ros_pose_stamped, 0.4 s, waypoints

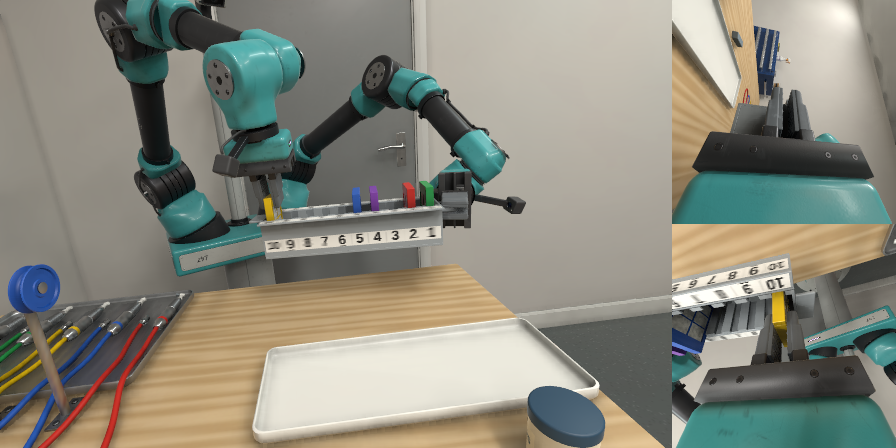R 645 -84 196, -21 15 -97, -55 -84 -2, 11. L 819 150 159, 67 -74 0, 0 0 100, 8. Camera 1188 -255 291, -85 45 -26, 49 87 -9
right_pose: {position: {x: 0.6446, y: -0.0841, z: 0.1955}, orientation: {x: -0.951, y: 0.282, z: 0.121, w: 0.045}}
right_gripper: {position: 0.0110}
left_pose: {position: {x: 0.8185, y: 0.1502, z: 0.1588}, orientation: {x: 0.661, y: 0.255, z: 0.254, w: 0.658}}
left_gripper: {position: 0.0079}

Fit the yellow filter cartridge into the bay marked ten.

right_pose: {position: {x: 0.6446, y: -0.0841, z: 0.1895}, orientation: {x: -0.951, y: 0.281, z: 0.120, w: 0.050}}
right_gripper: {position: 0.0000}
left_pose: {position: {x: 0.8183, y: 0.1502, z: 0.1590}, orientation: {x: 0.660, y: 0.257, z: 0.252, w: 0.659}}
left_gripper: {position: 0.0000}
